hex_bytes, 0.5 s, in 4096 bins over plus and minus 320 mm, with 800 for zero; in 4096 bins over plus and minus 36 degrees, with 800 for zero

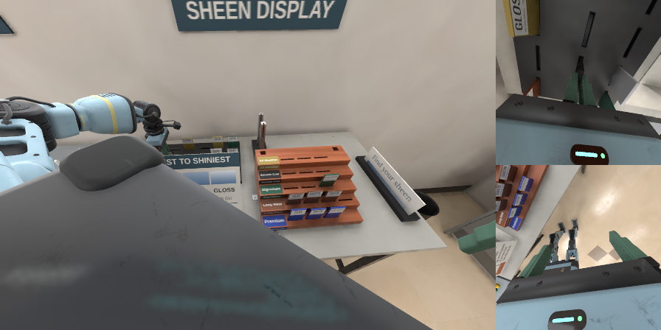R 363 245 43, 0 100 0, 84 0 -54, 110. L -366 514 547, 0 100 0, 8 0 -100, 5. Base. Head 33 47. Camera 590, 0 73 68, 100 0 0

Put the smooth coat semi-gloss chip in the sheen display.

80080080080080080000087581E6877F77F4800FF6800800800800800
